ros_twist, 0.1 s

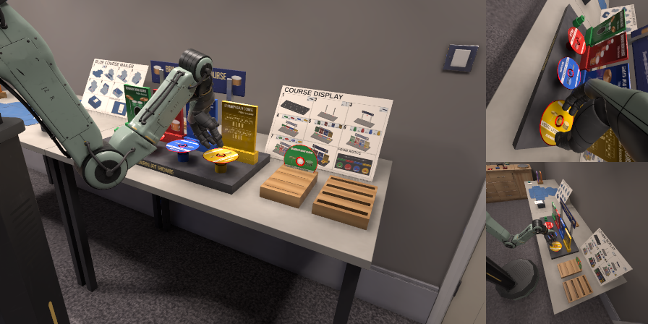R 425 -366 134, -2 -51 -86, 82 49 -31, 49, tips 19 22 148, 31 90 149, 8 90 149, -13 48 79. Base. Camera -493 -425 485, 91 -4 -41, -2 -100 4

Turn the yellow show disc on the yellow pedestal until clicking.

twist: {linear: {x: 0.044, y: -0.053, z: -0.035}, angular: {x: 1.14, y: -0.31, z: -0.74}}
gripper: {position: 0.049}
thumb: {thumb_x: 0.000, thumb_y: 0.000, thumb_z: 0.000}
index: {index_x: 0.000, index_y: 0.000, index_z: 0.000}
middle: {middle_x: 0.000, middle_y: 0.000, middle_z: 0.000}
ring: {ring_x: 0.000, ring_y: 0.000, ring_z: 0.000}
cmd_vel: {linear: {x: 0.000, y: 0.000}, angular: {z: 0.00}}
